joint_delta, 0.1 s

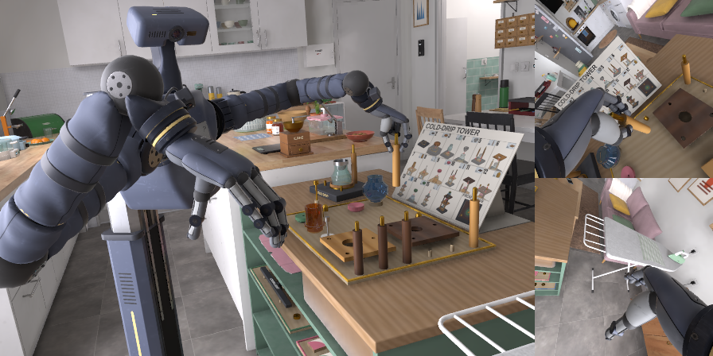R joints -19 70 61 116 81 -98 8, 374 -500 299, 0 0 -100, 100 0 0, 96, tips 15 -12 123, 21 106 124, 4 106 125, -13 107 122, -28 104 102. L joints 102 56 -94 104 63 -81 71, 594 293 246, 1 1 -100, -94 -35 -1, 14, tips 15 -33 124, 24 -62 125, 6 -62 125, -10 -42 56, -22 -42 51. Torso joints 675. Base. Camera 564 -992 496, -27 93 -24, 96 25 -9

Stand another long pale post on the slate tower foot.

R500499500501499500500500 L516571510542506463503487t501485495i498508497m500506498r500500500l500500500 B500500500
